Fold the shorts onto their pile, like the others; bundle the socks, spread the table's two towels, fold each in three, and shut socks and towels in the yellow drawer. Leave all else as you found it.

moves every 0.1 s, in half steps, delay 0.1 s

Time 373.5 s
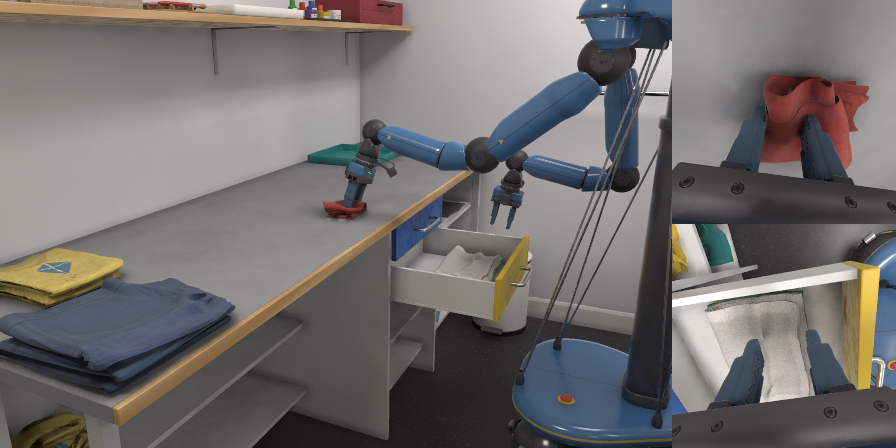C517 R639650732484598508588518456044e721600695 L508614667467594488457474414029e597570637

L497508490487500506490
L497506490484500508490
L497508490483500506490
L496508493488500504490
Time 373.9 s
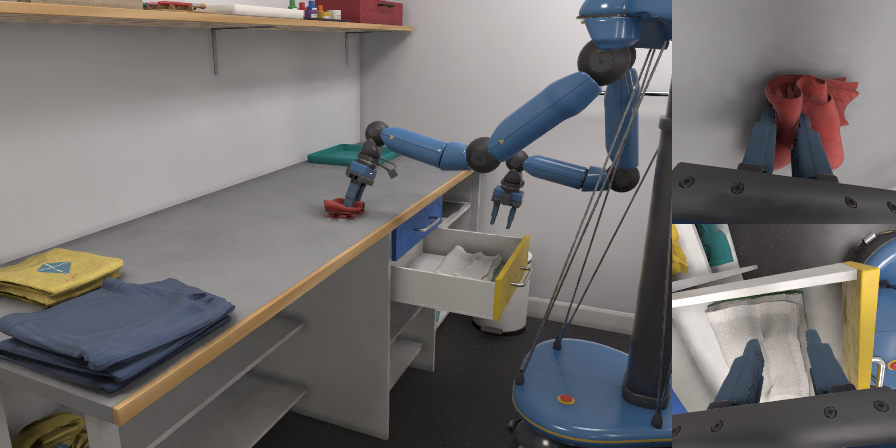C517 R639650732484598508588518456044e721600695 L507614666461590478459462417015e599570639

L499508494494500501492
L500508496497500499492
L500508496499500498493
L498508496502500499493
L498508496502498499494
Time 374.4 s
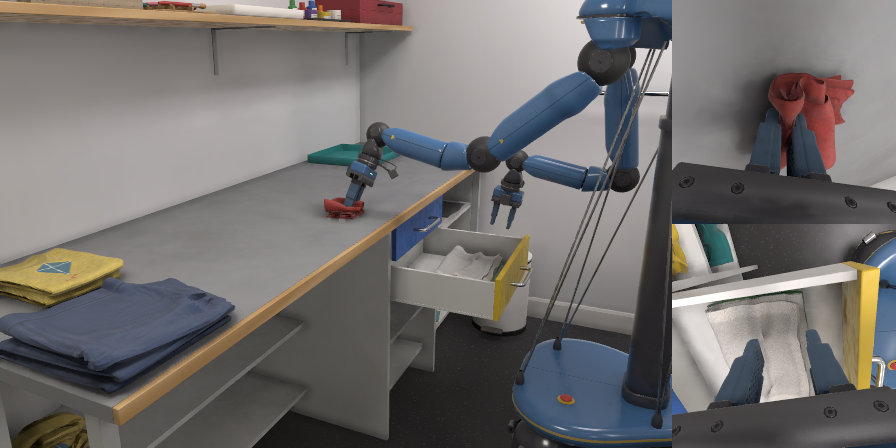C517 R639650732484598508588518456044e721600695 L507614666460589476459460418013e599570639

L500508496499498498500
hold
hold
hold
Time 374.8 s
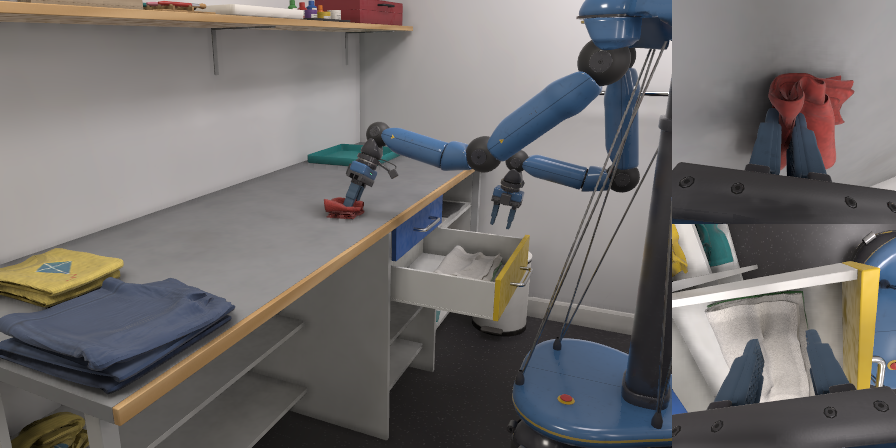C517 R639650732484598508588518456044e721600695 L507614666461589476459460418013e599570639

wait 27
L501496497500502500500
L504480498498504501500
L507462501496508502500
L513446503497512504500
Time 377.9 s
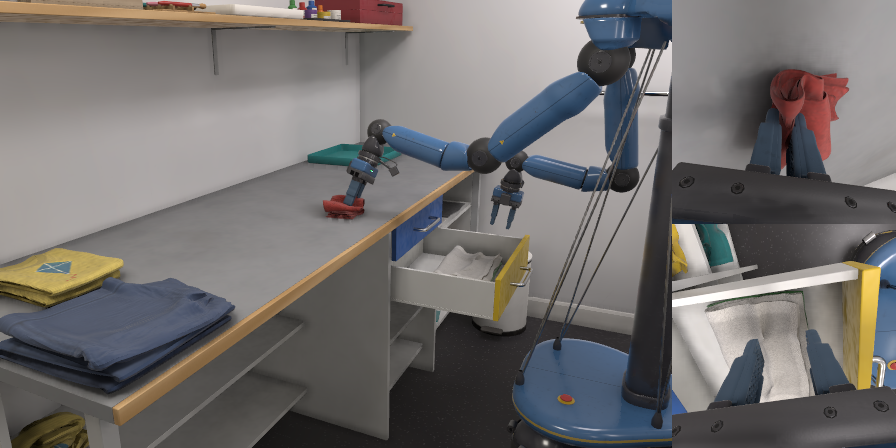C517 R639650732484598508588517456044e721600695 L508609665459588477457459420012e600571639

L521440503500518504500
L529442504501522506500
L532448502501524506500
L534452501500524504500
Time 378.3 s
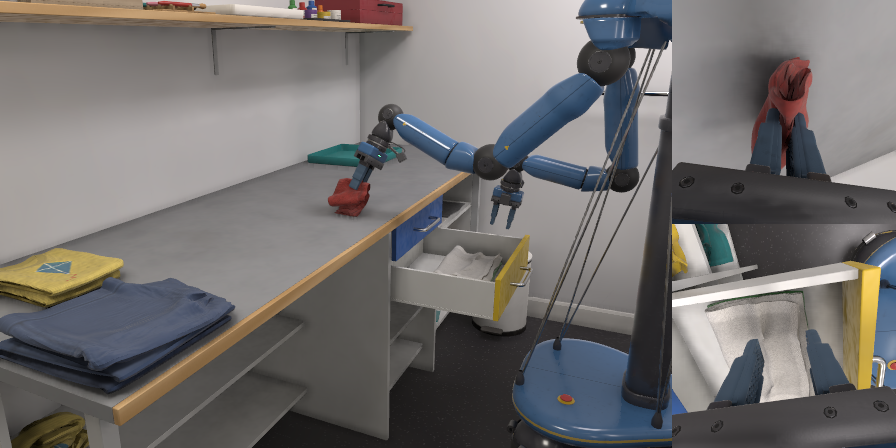C517 R639650732484598508588518456044e721600695 L514597666452586485446457427012e605577637

L530464498499520503500
L523476497499514503500
L513488498501508502500
hold
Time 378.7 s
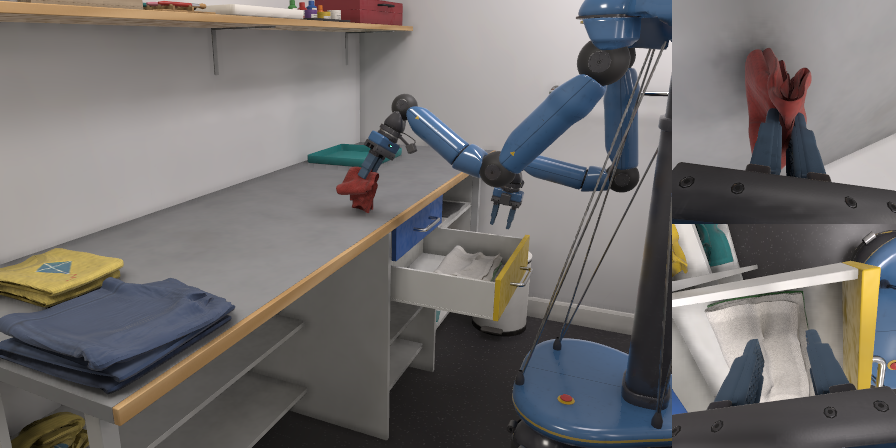C517 R639650732484598508588518456044e721600695 L519591666449585490439456434012e608580635

L500500500
hold
hold
hold
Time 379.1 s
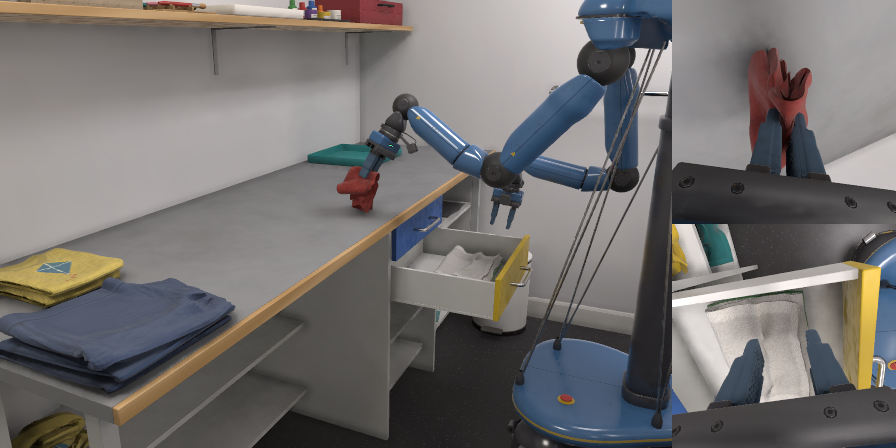C517 R639650732484598508588517456044e721600695 L519591666449586491439457433012e608580635

hold
hold
hold
hold
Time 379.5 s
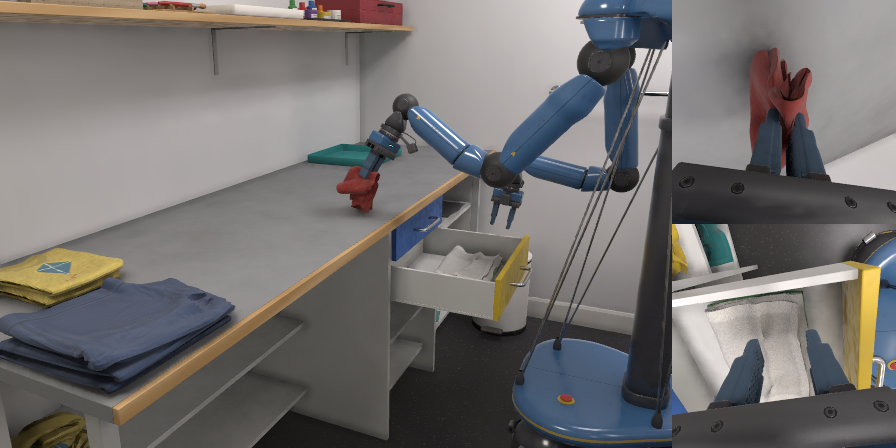C517 R639650732484598508588517456044e721600695 L519591666449585491439457433012e608580635

hold
hold
hold
hold
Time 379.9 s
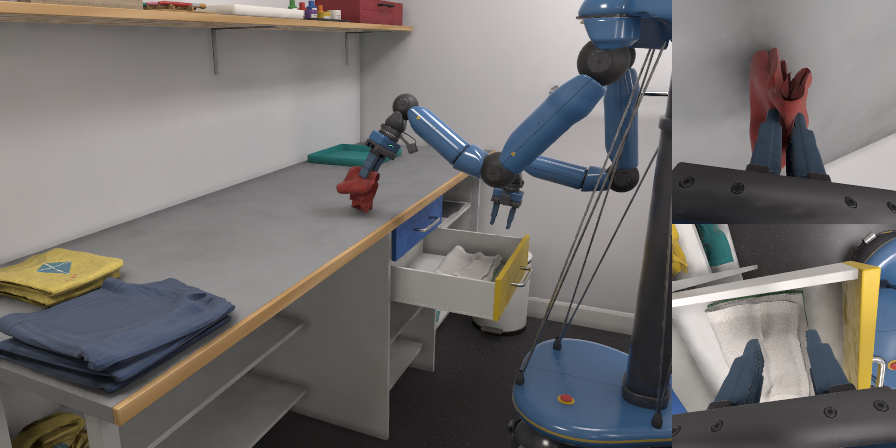C517 R639650732484598508588517456044e721600695 L519591666449585491439457433012e608580635

hold
hold
hold
hold
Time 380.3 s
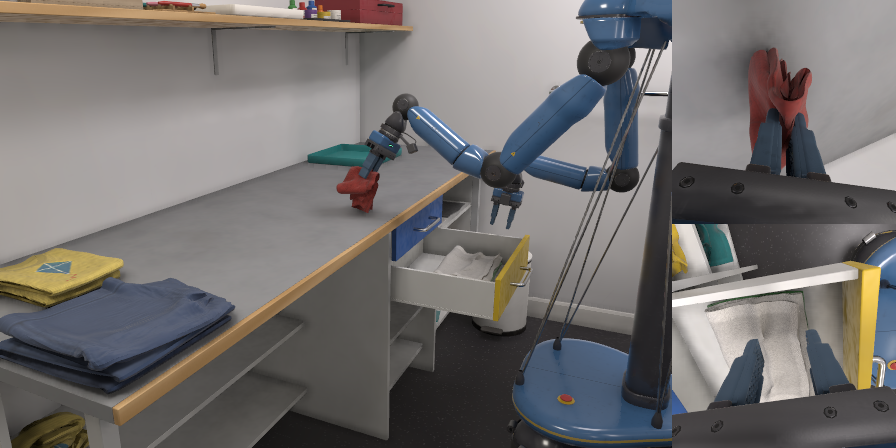C517 R639650732484598508588517456044e721600695 L519591666449585491439457433012e608580635

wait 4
L514496497496508502500
L531492495495516503500
L551490495492522502500
L563490493492528502500
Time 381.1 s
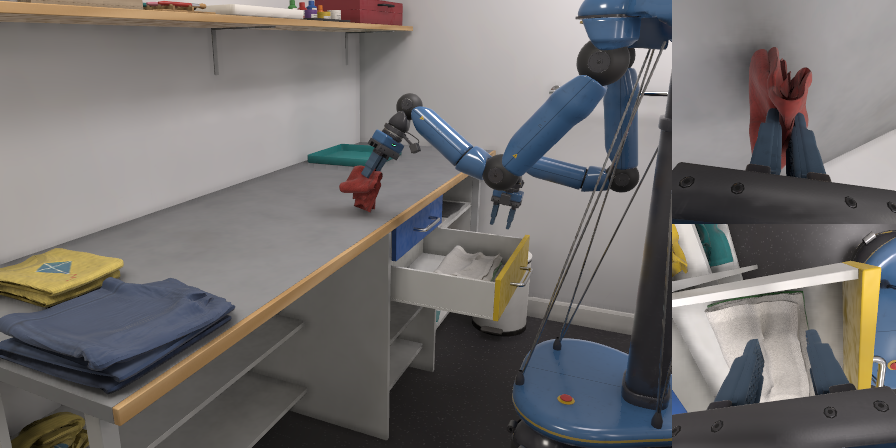C517 R639650732484598508588517456044e721600695 L523590665447585493435454439012e613584633

L566492494493530504500
L564496495491530504500
L562498498490530503500
L563500500492532502500
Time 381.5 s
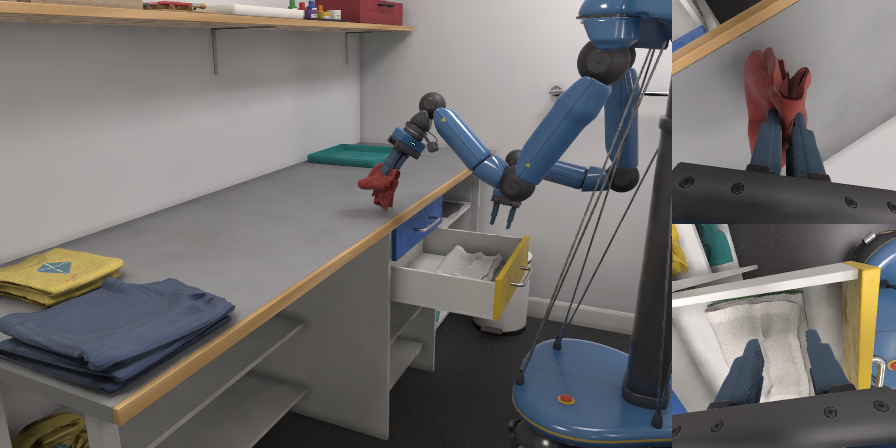C517 R639650732484598508588517456044e721600695 L538589664444583500425449458012e624591629

L565508501492532502500
L568518502491530500500
L569530503491530500500
L567540504491530500500
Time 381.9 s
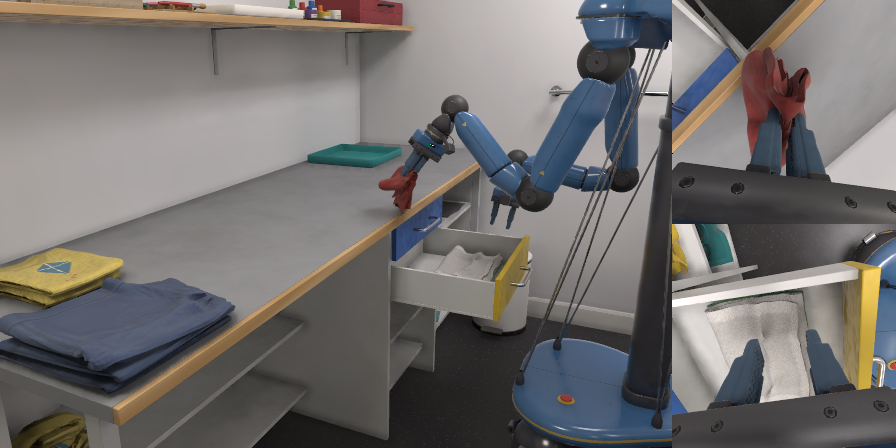C517 R639650732484598508588517456044e721600695 L553591664444582508418446480012e635596622

L564550506491530500500
L558556509491530500500
L551560512493528499500
L545562513493526499500
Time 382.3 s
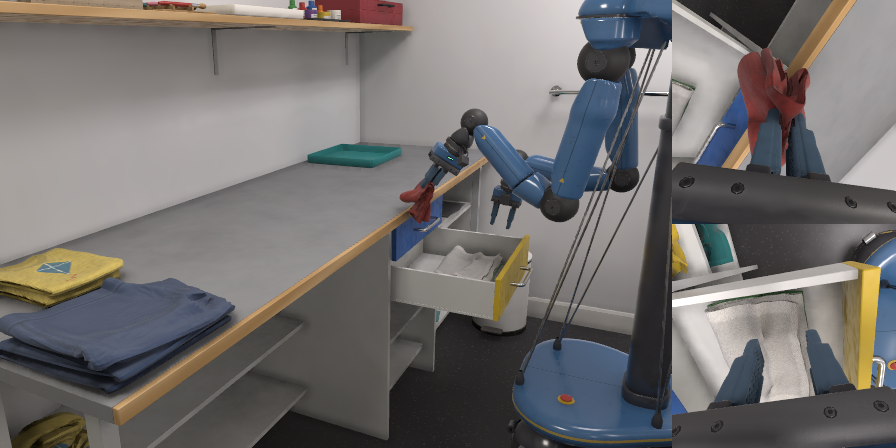C517 R639650732484598508588517456044e721600695 L566603666446583515416445502012e649600613

L539566516494524501500
L535570516494522501500
L530572516494520501500
L526574516494518501500
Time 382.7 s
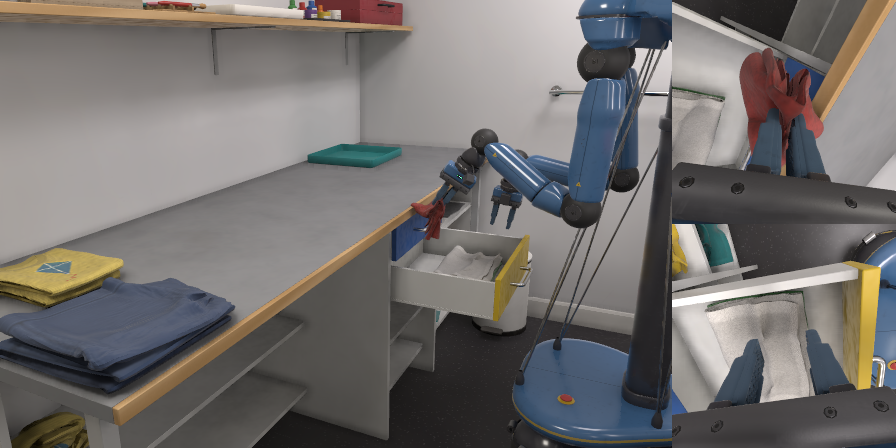C517 R639650732484598508588518456044e721600695 L574618669449584520418445519012e657601605

L521576514495518503500
L515578512495518503500
L512578510497514504500
L508578507498510505500
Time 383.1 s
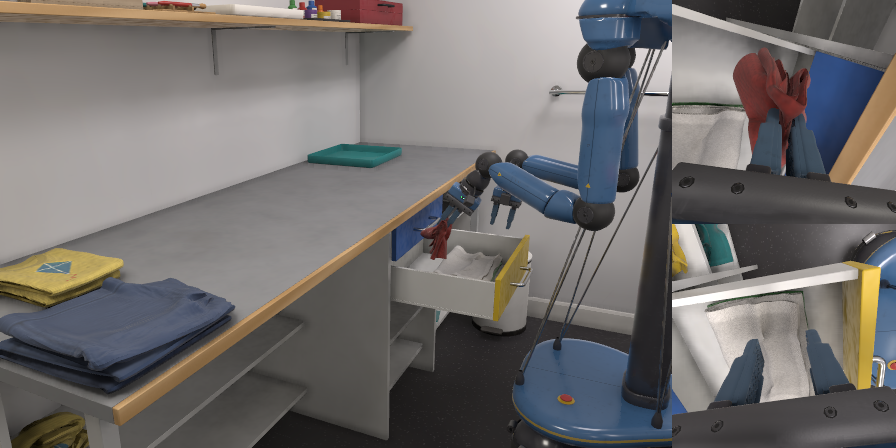C517 R639650732484598508588518456044e721600695 L579635672450584523423445532012e662601601

L505578506501508506500
L503574505500506504500
L502560504500506504500
L501544502
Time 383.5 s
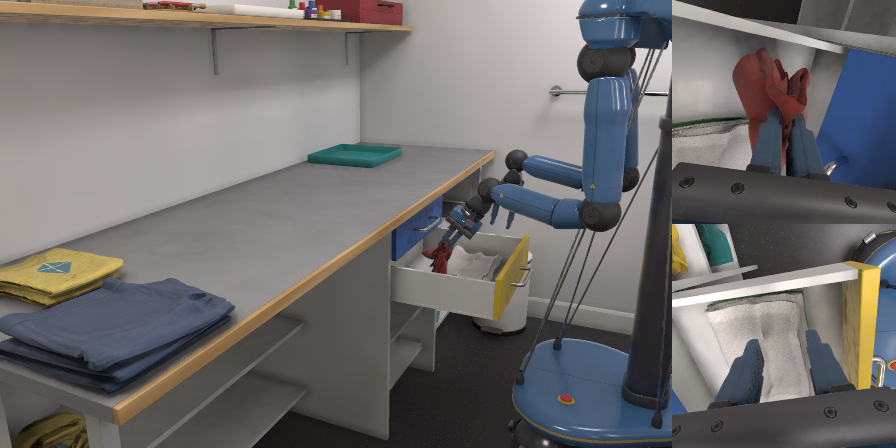C517 R639650732484598508588518456044e721600695 L579652673448582525426442535012e663600599

L501522502
L500504500
hold
hold
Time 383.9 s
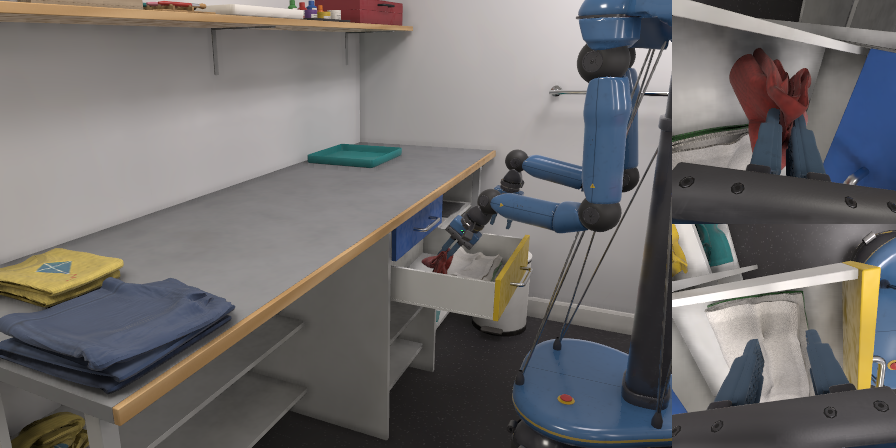C517 R639650732484598508588518456044e721600695 L580656674448581526427441536012e663600599

hold
hold
hold
hold
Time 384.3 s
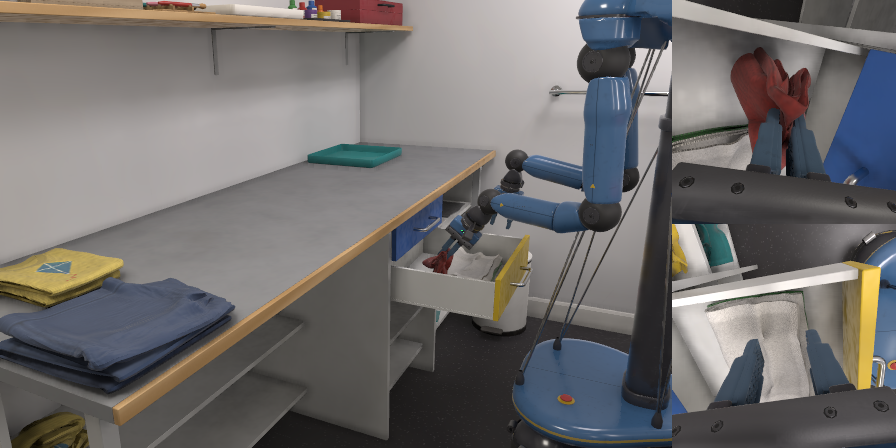C517 R639650732484598508588518456044e721600695 L580656674448581526427442536012e663600599

hold
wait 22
L491502504499502503500
L482506509
L473510513499500503500
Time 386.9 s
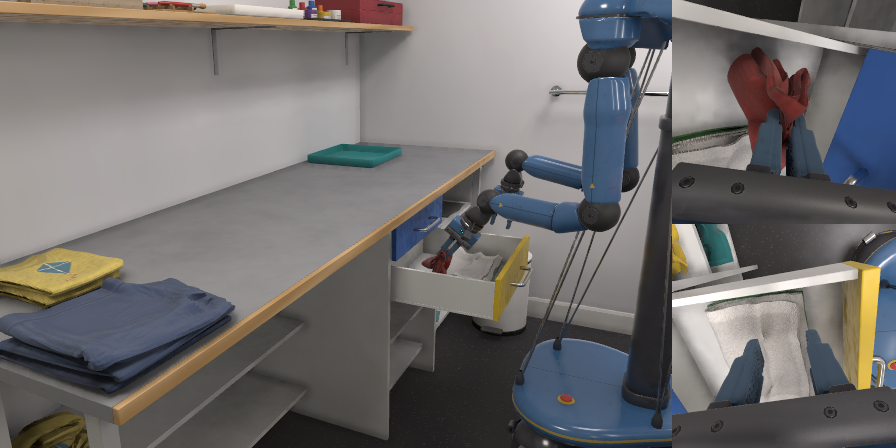C517 R639650732484598508588518456044e721600695 L578657675447581526428441536012e662601600

L468516516498498505500
L468522516498498505500
L473528513498498505500
L480534510
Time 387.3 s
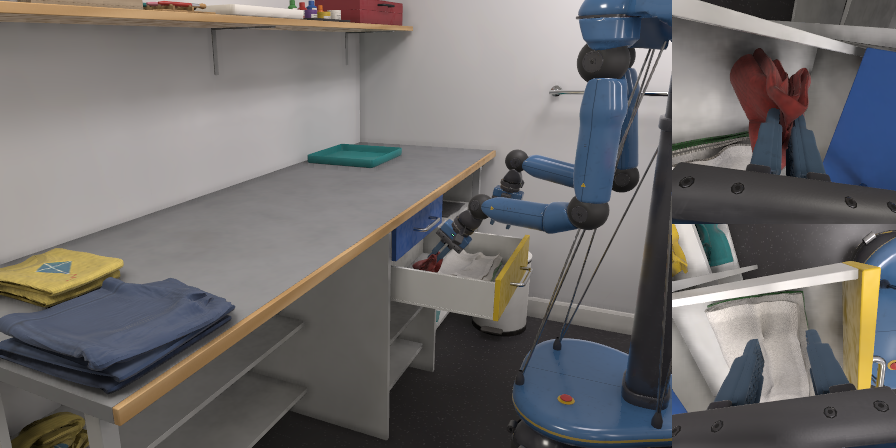C517 R639650732484598508588517456044e721600695 L571662678444579524429439536012e657601606

L489538505498498501500
L505538497494498496500
L521536489491498491500
L530534485489498487500
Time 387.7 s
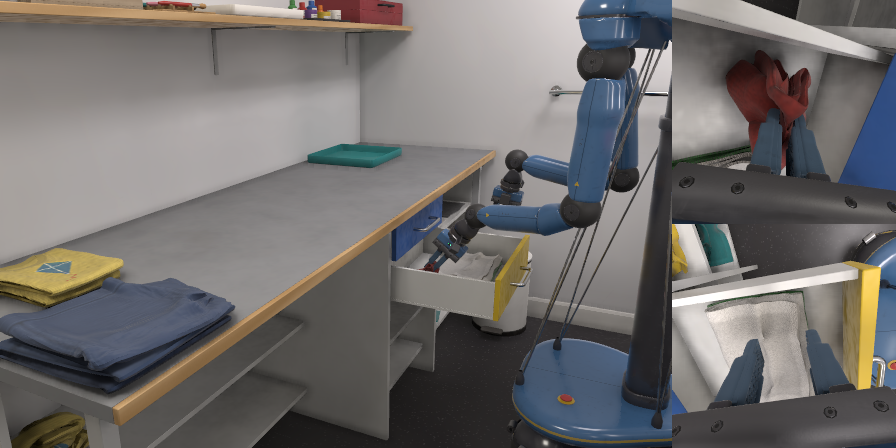C517 R639650732484598508588517456044e721600695 L571670678445581520427442536012e655601608

L534532483490500485500
L534530483490500485500
L536530482489500483500
L537530484487500479500
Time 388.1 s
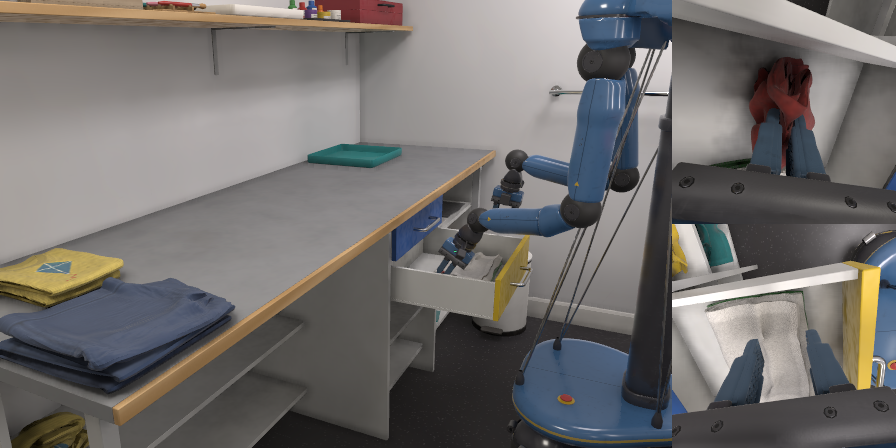C517 R639650732484598508588518456044e721600695 L579677674455588513421454540012e655601608

L537530484488500477500
L529522486489500479500
L521516489492500484500
L511508495496500491500
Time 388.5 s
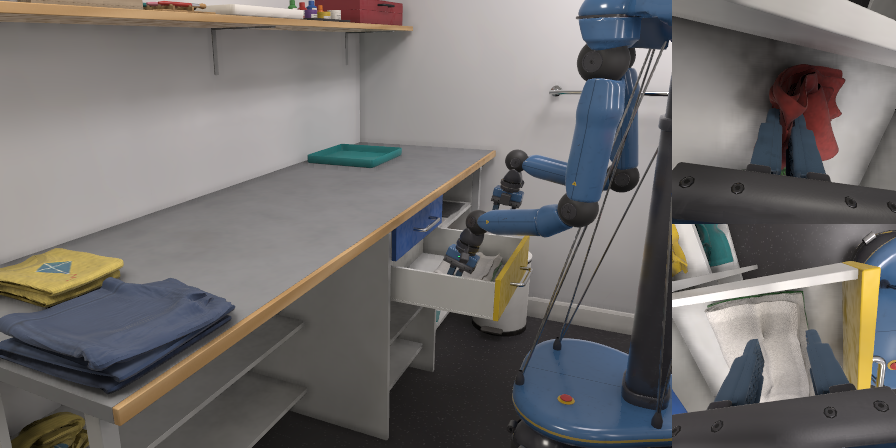C517 R639650732484598508588518456044e721600695 L585682671468595506415469542012e653601610

hold
hold
L502502499499500498500
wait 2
L500500500
L500500500499500498504
L502500499
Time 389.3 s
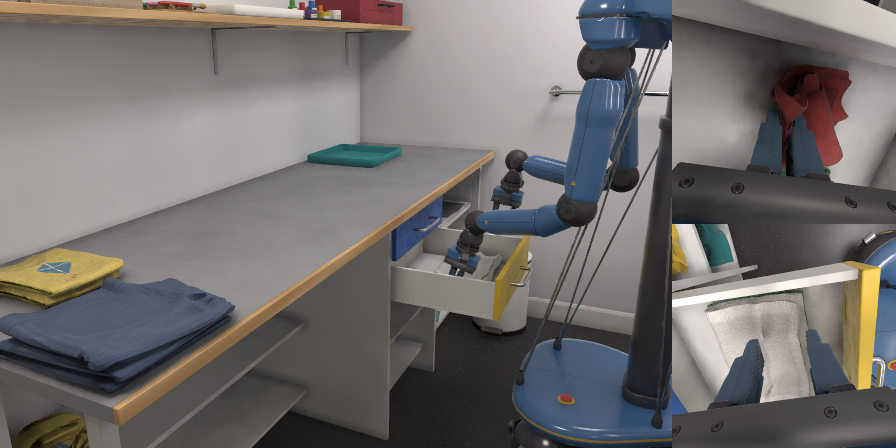C517 R639650732484598508588518456044e721600695 L586683671470595506414470542012e653601610

L504502498499500498510
L505502497498500496508
L507502496497500495513
L507500496497500495500
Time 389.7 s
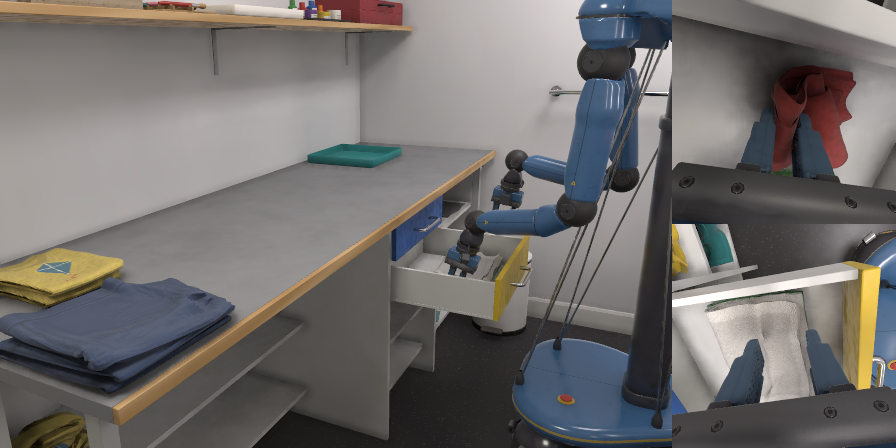C517 R639650732484598508588518456044e721600695 L587683670472596504414473543021e653601610

L509500496497500495525
L511498495496500493500
L513498494495500489514
L514490493495500489500
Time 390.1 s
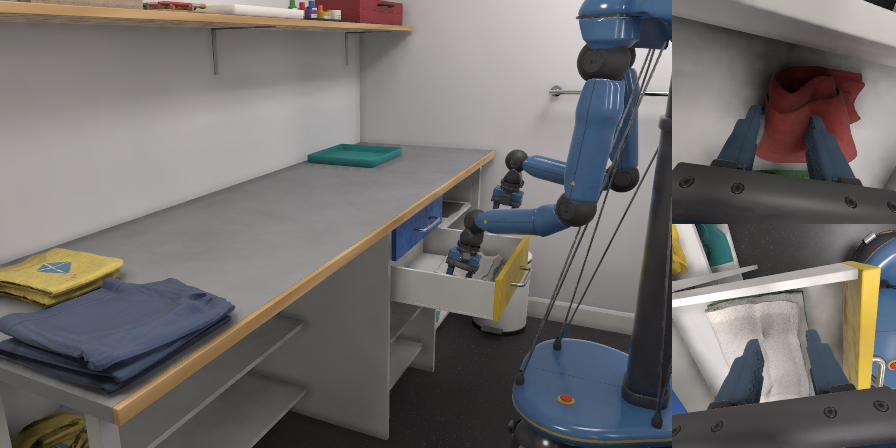C517 R639650732484598508588518456044e721600695 L589683669478597502412479543057e653600611

L516478492496500491500
L514458493497500495500
L511440495
L508432494503502501500
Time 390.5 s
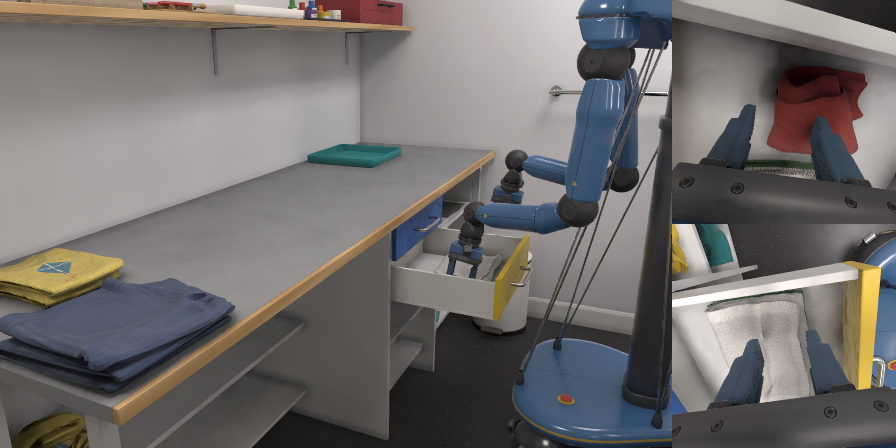C517 R639650732484598508588517456044e721600695 L592674667482598500412484544057e655601608

L509430491507502501500
L510430484508500503500
L508432480508500503500
L509434478508502503500
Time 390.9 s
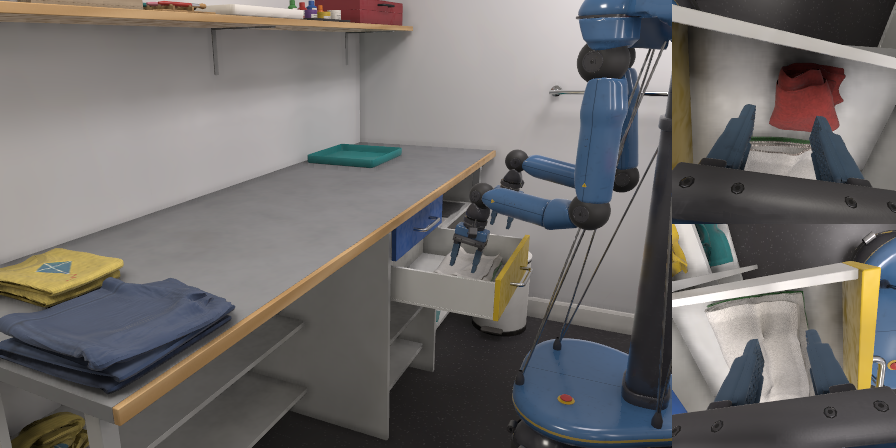C517 R639650732484598508588517456044e721600695 L594659664480598505412480544057e660601602

L509436473508502503500
L509438469507500505500
L507440465506500508500
L504444458507500510500
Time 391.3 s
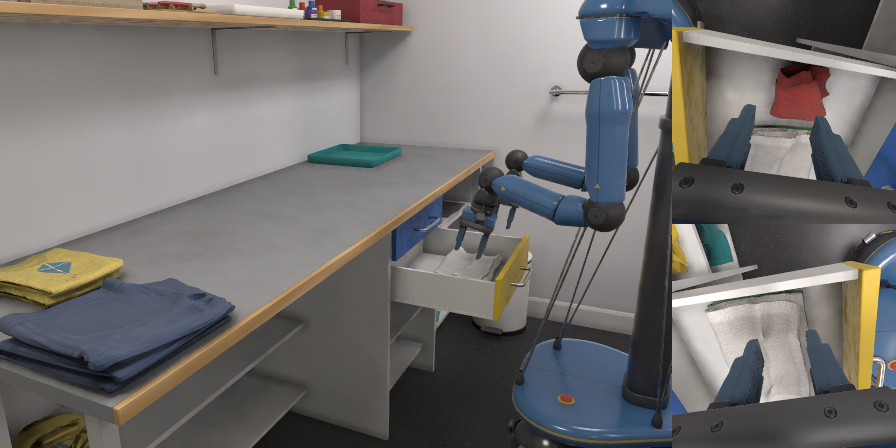C517 R639650732484598508588517456044e721600695 L596645657476597511414474543057e667600596

L501446453505500511500
L500452446504500509500
L497456445504500509500
L496466453504500509500
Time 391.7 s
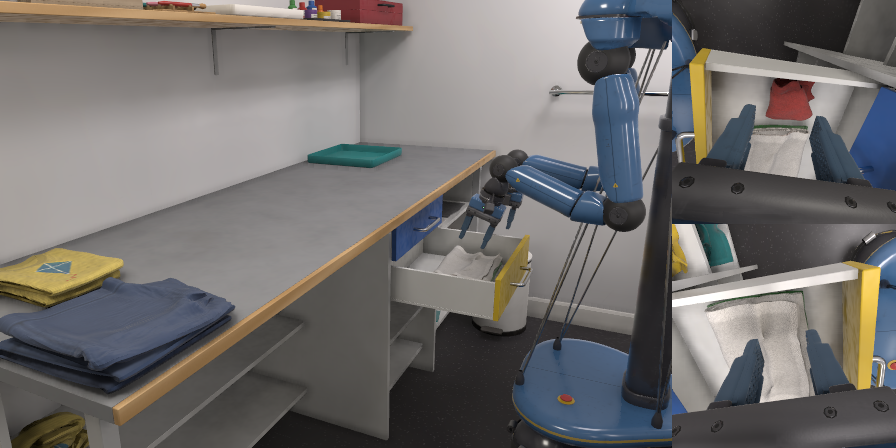C517 R639650732484598508588518456044e721600695 L596634646470594516416466542057e677598591

L498476465502500508500
L499488480
hold
L499500498
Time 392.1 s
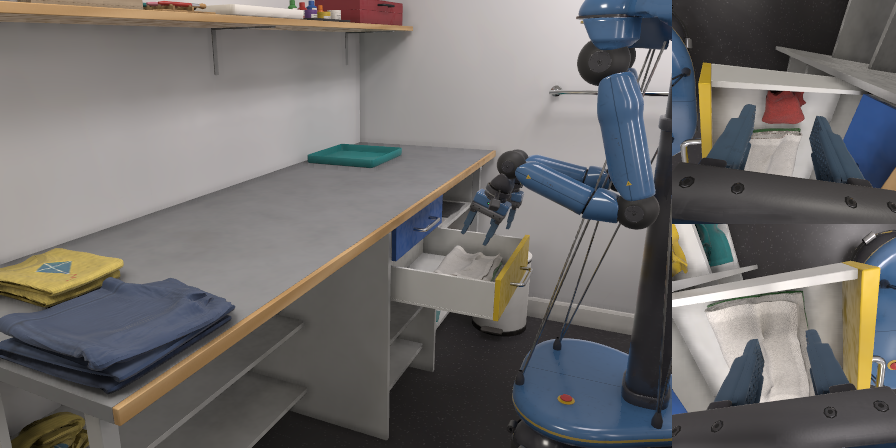C517 R639650732484598508588518456044e721600695 L596630641466593517417462541057e681596591

hold
R502500499500500500496
R511498495
R524498486501500502489
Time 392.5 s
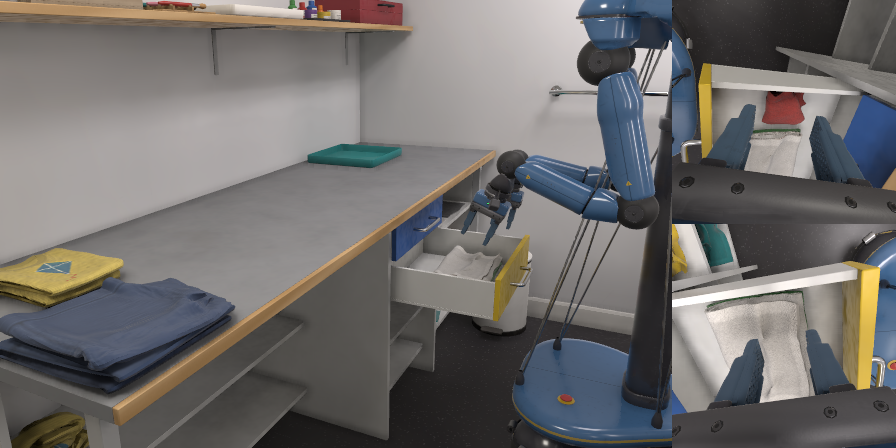C517 R640650732484598508588518456044e721599695 L596630641466593517417462541057e681596591

R543500474503500505500
R557500467503500505485
R563498461503500505500
R563500461504500507491
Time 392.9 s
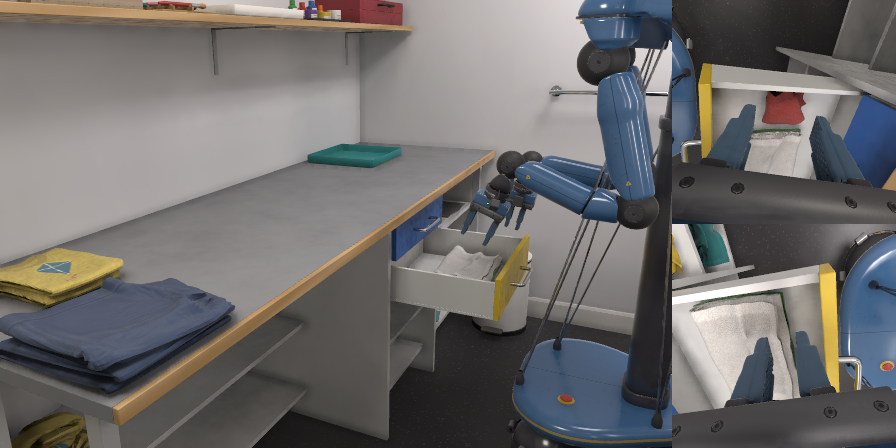C517 R651650725481598510587522456025e736595689 L596630641466593517417462541057e681596591

R560508463503500510500
R555520463503500510492
R548536467504500509500
R538548474505500511493
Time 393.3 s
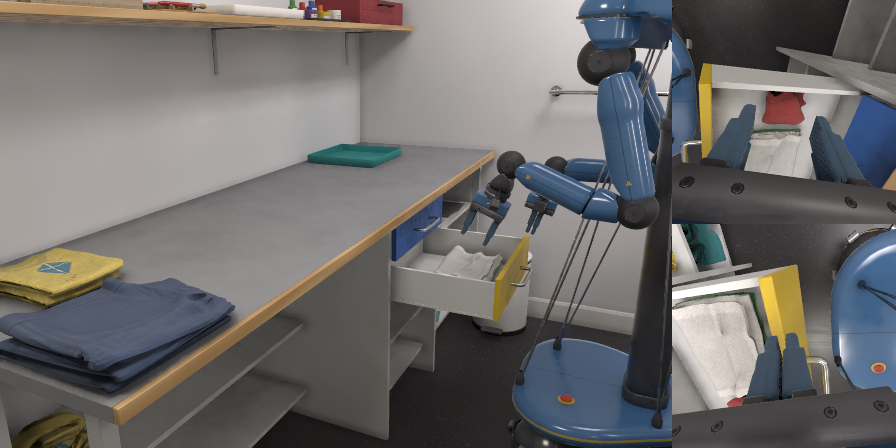C517 R663654717474596513585529457007e754586688 L596630641466593517417462541057e681596591

R520560486505500511500
R499568498504500509500
R487558506504500507500
R484540508
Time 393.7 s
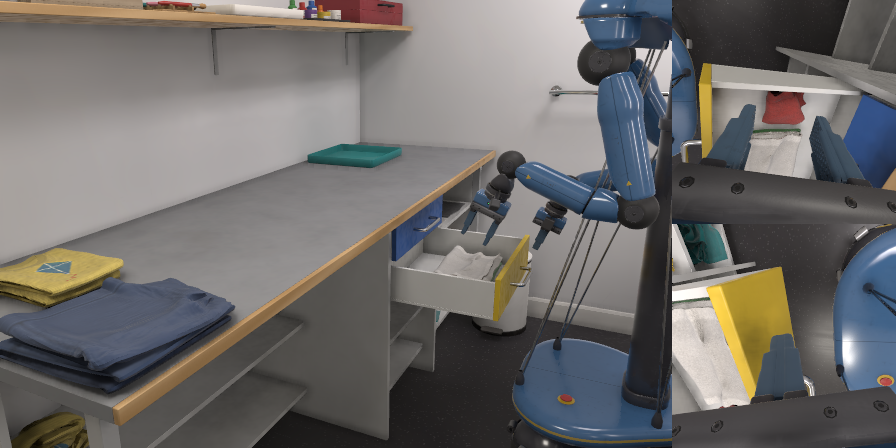C517 R664668716467593516583537458000e757585691 L596630641466593517417462541057e681596591

R487522506501500502500
hold
hold
hold
hold
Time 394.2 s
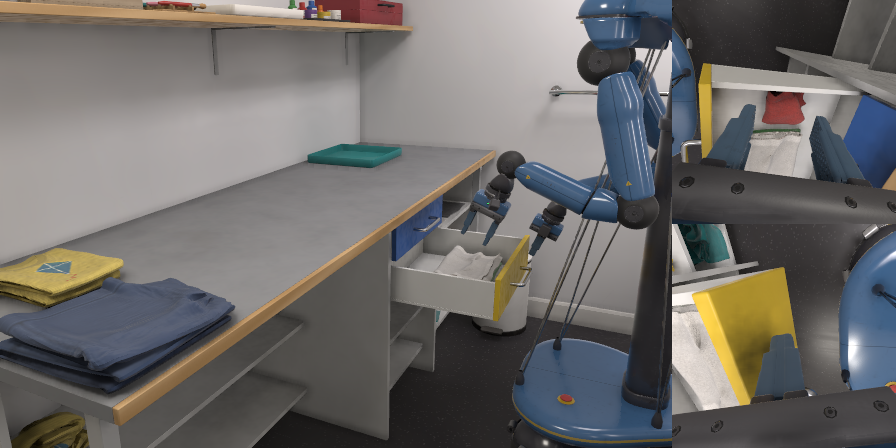C517 R663670716467593517583537458000e755586690 L596630641466593517417462541057e681596591

R491500504501500502500
R482500509502500504500
R471500514503500505500
R464500518503500505500
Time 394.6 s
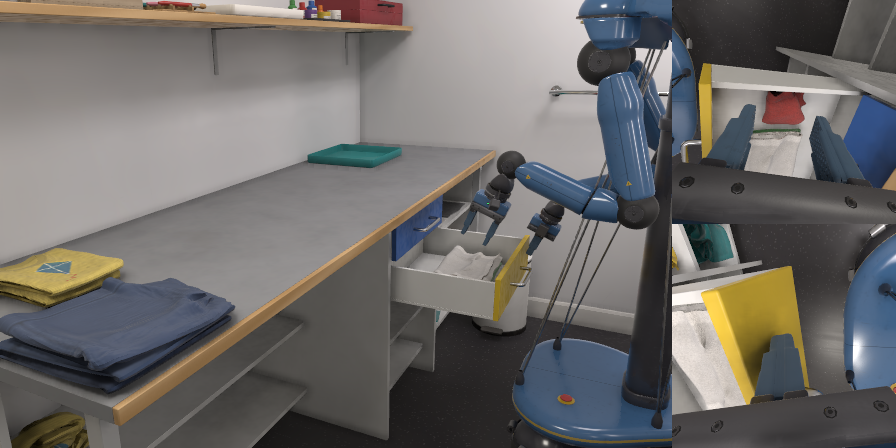C517 R660670718465592518582539459000e753587690 L596630641466593517417462541057e681596591

R452500524504500509500
R443500529506500513500
R443500529506498513500
R442500527506498513500
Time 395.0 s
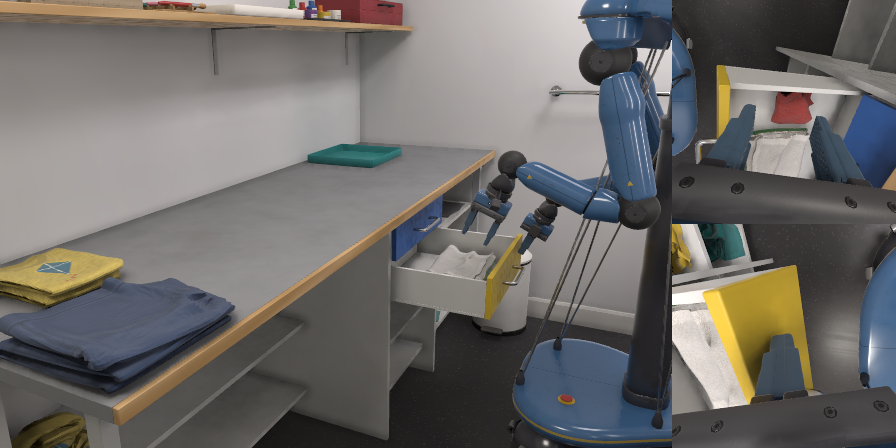C517 R652671722460590520580544460000e747590689 L596630641466593517417462541057e681596591

R442500527506500513500
R442500527506500513500
R444500526506498513500
R444500526506498513500
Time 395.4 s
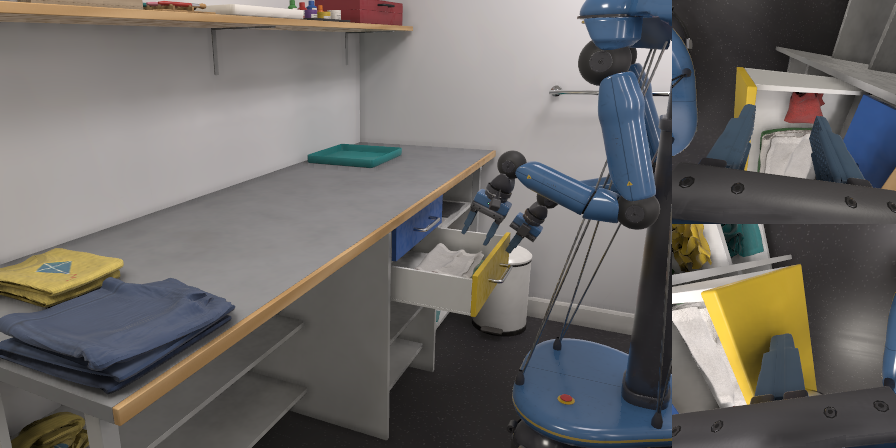C517 R643671726454586523577551461000e741593690 L596630641466593517417462541057e681596591

R442500527506500513500
R442500527506500513500
R444500526504498513500
R444500526504498512500
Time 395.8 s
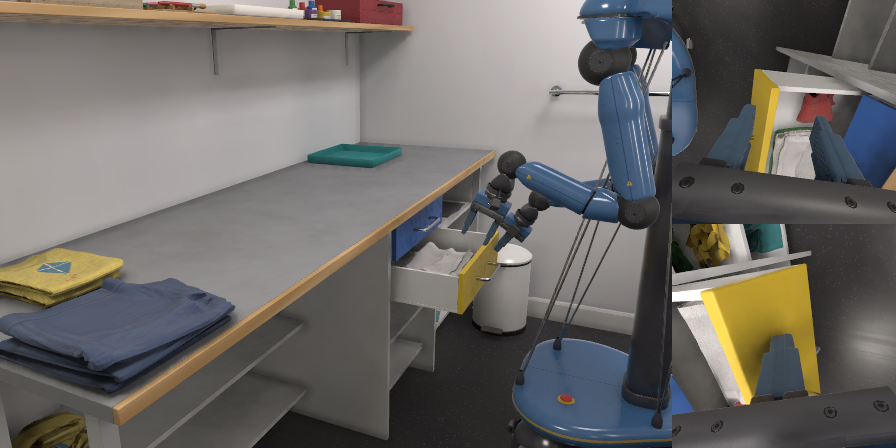C517 R634671731448582526573558463000e735596691 L596630641466593517417462541057e681596591

R444500526505500511500
R444500526506500513500
R444500526506498513500
R444500526506498513500
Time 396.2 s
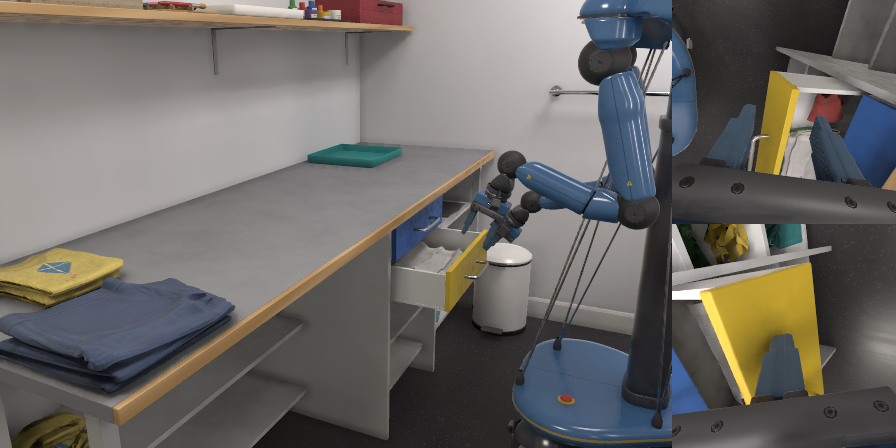C517 R625671735443577529569564465000e729598693 L596630641466593517417462541057e681596591

R444500526505500511500
R443500524505500511500
R443500524504498509500
R444500526504498509500
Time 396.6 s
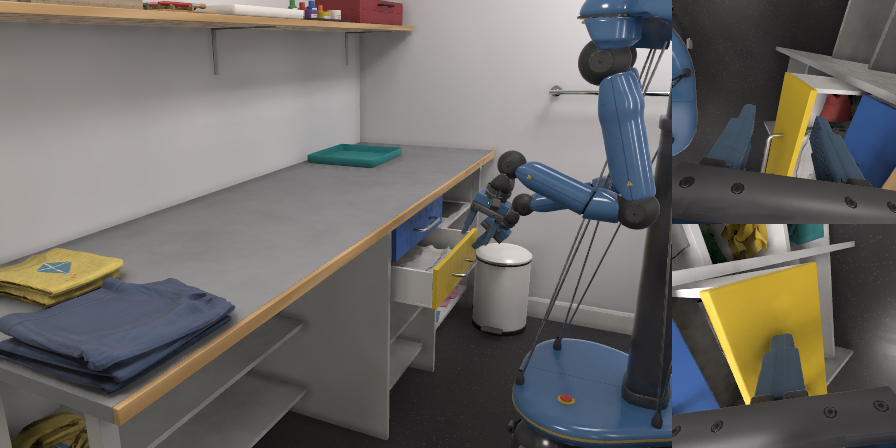C517 R617671740439573531565569467000e722599695 L596630641466593517417462541057e681596591

R444500526504498509500
R445500523502500508500
R445500523502500508500
R445500523504498509500
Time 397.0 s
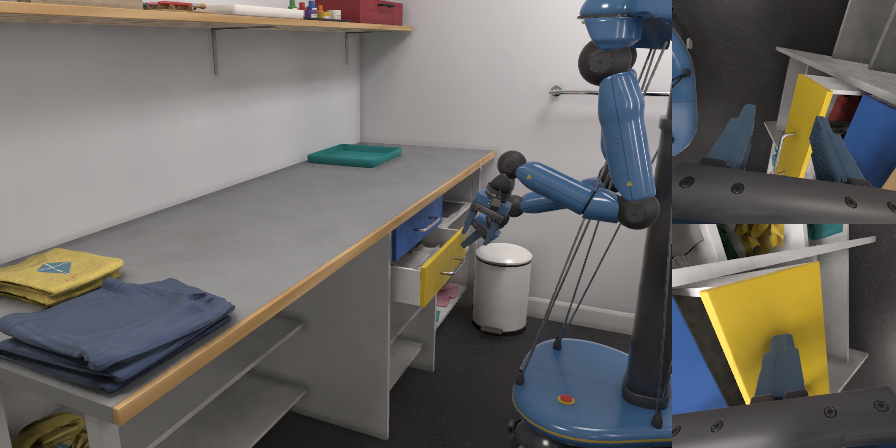C517 R608671744436569533562572469000e714600698 L596630641466593517417462541057e681596591

R443500524504498509500
R443500524
R445500523501498506500
R446500522
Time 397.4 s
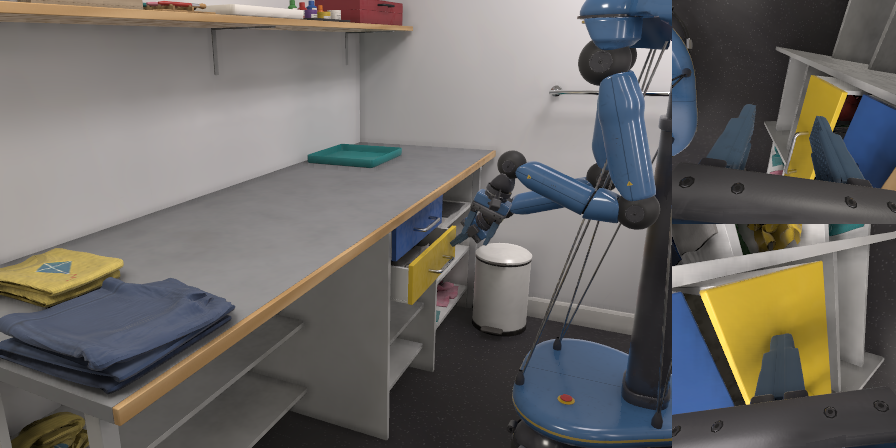C517 R599671749433566534559575470000e706601701 L596630641466593517417462541057e681596591

R454500519502500504500
R462500514
R473500509
hold
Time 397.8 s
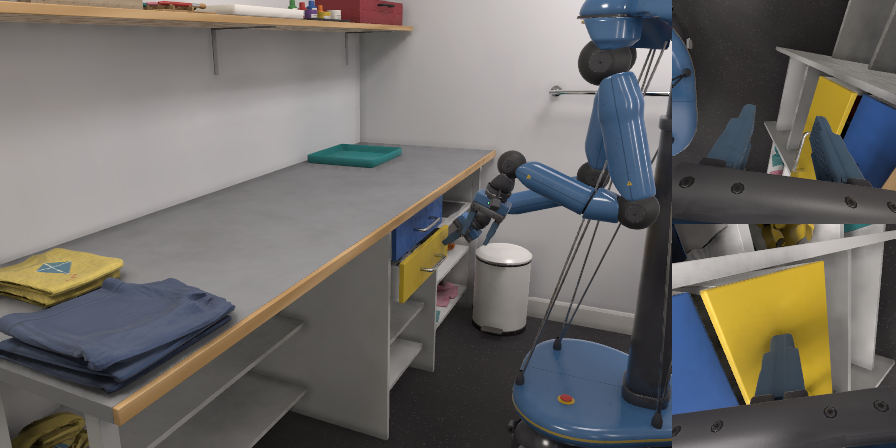C517 R594671751432565535558576471000e701601704 L596630641466593517417462541057e681596591

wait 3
R479500506
R475500508
R471500510
R471500510
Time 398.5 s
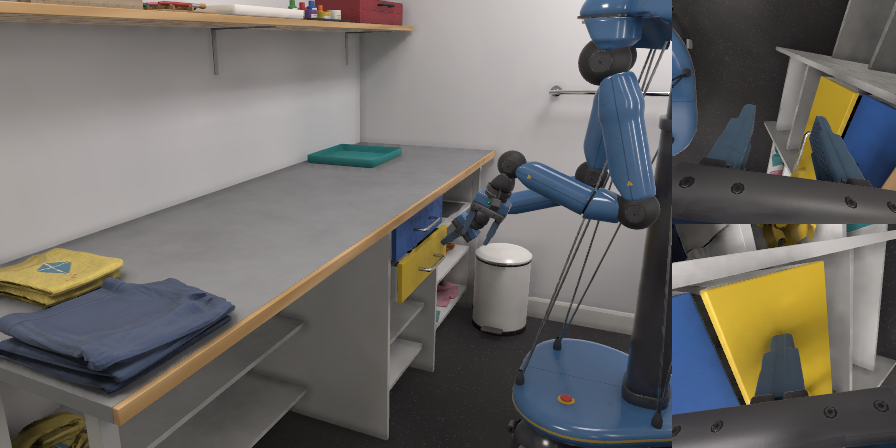C517 R593671752432565535558576471000e699600704 L596630641466593517417462541057e681596591

R471500510
R473500509
R473500509
R471500510
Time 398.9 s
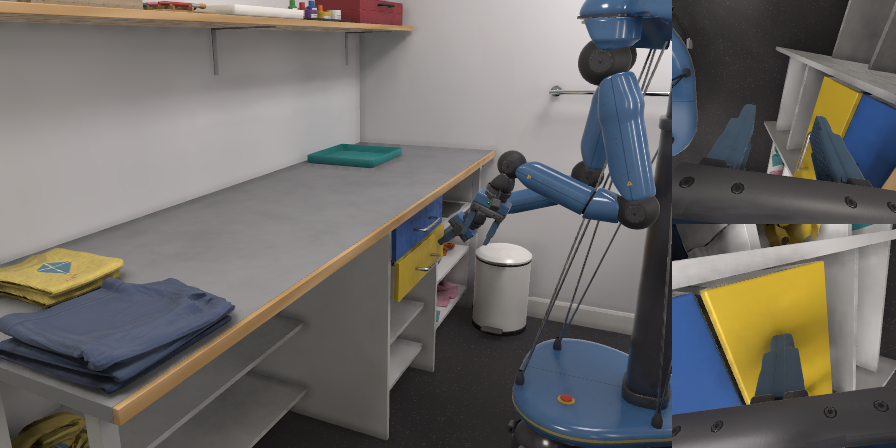C517 R590671753432565535558576471000e697600705 L596630641466593517417462541057e681596591

R471500510
R473500509
R477500507
hold
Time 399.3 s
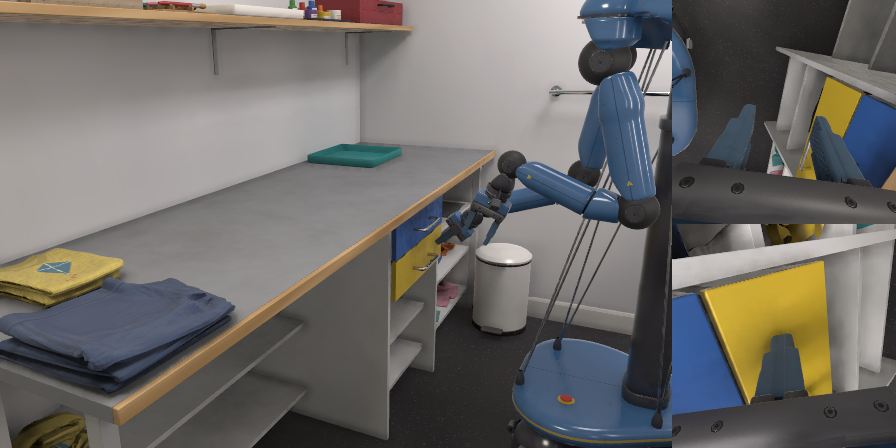C517 R589671754433565535558576471000e695600706 L596630641466593517417462541057e681596591

hold
R493500499
R513500489498498501510
R543498474498498496508
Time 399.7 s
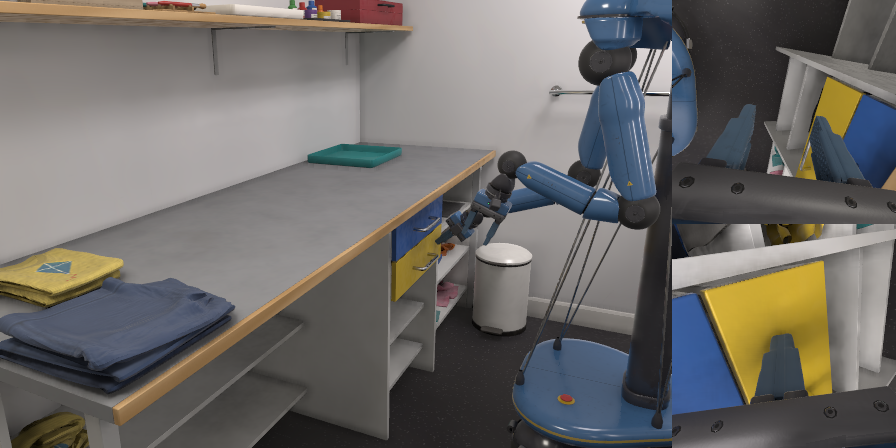C517 R589671754432565534558576471000e696600705 L596630641466593517417462541057e681597591

R570494465496500493519
R576478464494500487500
R571464467492500484521
R563454470492500484500
